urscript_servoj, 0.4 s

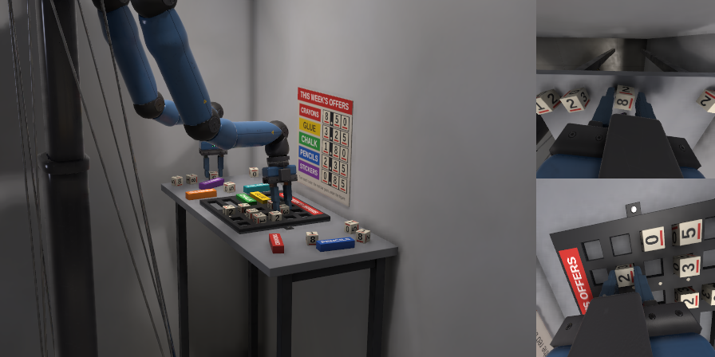R joints -25 19 64 -12 -89 115, 504 -70 35, 0 -22 -98, -100 0 0, 29. L joints 29 17 68 0 -84 52, 477 433 26, 0 0 -100, 99 -17 0, 39. Torso joints 841. Base. Camera -440 -1948 663, 42 87 -25, 90 -43 1
servoj([-0.4309, 0.3373, 1.1227, -0.2018, -1.5548, 2.0134]) # right
rq_move(176) # right
servoj([0.5001, 0.2907, 1.1799, -0.0018, -1.4688, 0.9006]) # left
rq_move(149) # left
set_torso([0.841])
set_base([0.000, 0.000, 0.0000])

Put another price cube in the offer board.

rq_move(147) # right
servoj([0.5000, 0.2911, 1.1786, -0.0019, -1.4683, 0.9007]) # left
rq_move(190) # left
set_base([0.000, 0.000, -0.0001])
